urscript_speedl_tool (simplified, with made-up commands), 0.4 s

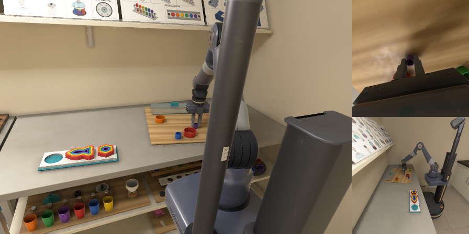R 141 525 1015, 0 100 0, 98 0 20, 21. Base. Camera 558, 3 44 90, 100 -7 0

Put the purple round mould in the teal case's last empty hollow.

speedl(in_tool([-0.031, -0.092, -0.084, 0.01, 0.01, -0.14]), a=5)
rq_move(226)
set_base([0.000, 0.000, 0.000])
